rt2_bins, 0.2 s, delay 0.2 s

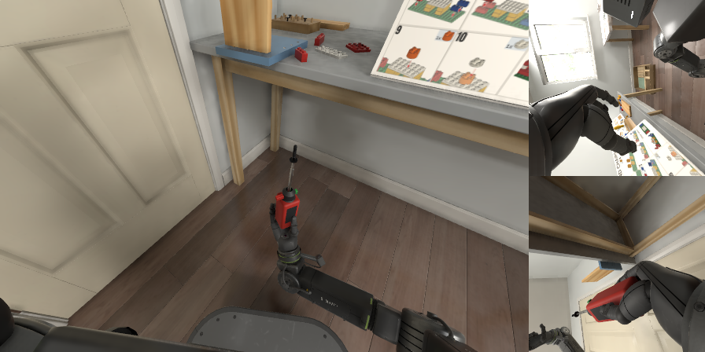R 397 -20 513, 0 7 100, 95 31 -2, 35, tips 17 17 104, 13 65 106, 2 63 108, -12 60 104, -24 72 92. L 342 -65 1030, 43 -64 -64, 81 59 -5, 39, tips 13 -1 105, 18 -77 105, 4 -29 64, -8 -28 56, -17 -29 51. Base. Camera 131 10 920, 68 8 -73, 12 -99 0

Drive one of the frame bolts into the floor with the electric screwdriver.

0 127 128 128 128 128 128 191 128 128 128 128 128 128 128 128 128 128 128 128 128 128 128 127 127 128 128 128 128 130 128 128 128 128 128 128 128 128 128 128 128 128 128 128 128 139 135 128
